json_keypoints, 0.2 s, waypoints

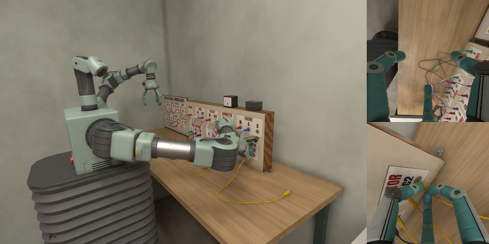R 687 -229 901, 64 0 -77, -77 1 -64, 8, tips 0 -17 147, 8 4 142, -8 4 142. L 444 342 1151, 5 4 -100, 74 67 7, 94, tips 0 55 146, 48 -28 147, -48 -27 147. Base. Camera -68 -887 1330, 49 84 -24, 85 -52 -6
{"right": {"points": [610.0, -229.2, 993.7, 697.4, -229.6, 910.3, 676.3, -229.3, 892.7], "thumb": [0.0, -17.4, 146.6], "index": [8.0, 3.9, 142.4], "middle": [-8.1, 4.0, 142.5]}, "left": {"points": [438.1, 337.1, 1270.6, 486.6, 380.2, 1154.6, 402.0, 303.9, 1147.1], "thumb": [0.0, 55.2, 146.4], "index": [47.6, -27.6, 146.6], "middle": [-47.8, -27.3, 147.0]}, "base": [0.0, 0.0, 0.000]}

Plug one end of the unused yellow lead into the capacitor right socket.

{"right": {"points": [621.8, -230.0, 996.8, 706.8, -230.5, 911.5, 691.5, -230.2, 898.6], "thumb": [0.0, -17.6, 146.6], "index": [-2.0, 0.1, 136.7], "middle": [1.9, -1.1, 136.5]}, "left": {"points": [438.9, 337.1, 1270.2, 487.4, 380.3, 1154.2, 402.6, 303.9, 1146.7], "thumb": [0.0, 54.5, 146.3], "index": [47.8, -27.3, 146.5], "middle": [-48.1, -27.4, 147.0]}, "base": [0.1, 0.0, 0.000]}
